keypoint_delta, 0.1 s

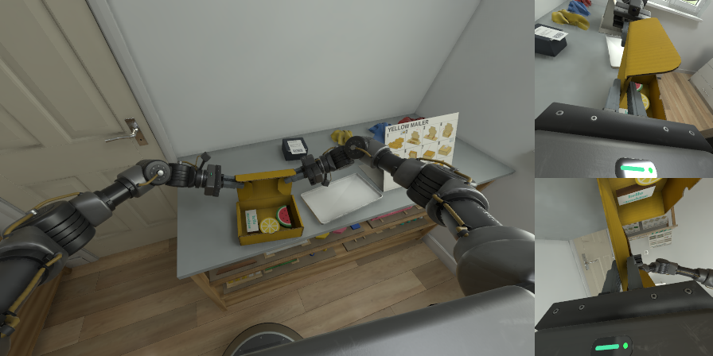R 73 517 493, -93 34 -16, 16 -1 -99, 13. L -98 514 465, 93 34 14, 15 -1 -99, 13. Base. Head -11 46. Camera 1519, 0 72 69, 100 0 0

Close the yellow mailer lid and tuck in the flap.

R497500502502500496500500506 L503500502498501507500500495 B500500500
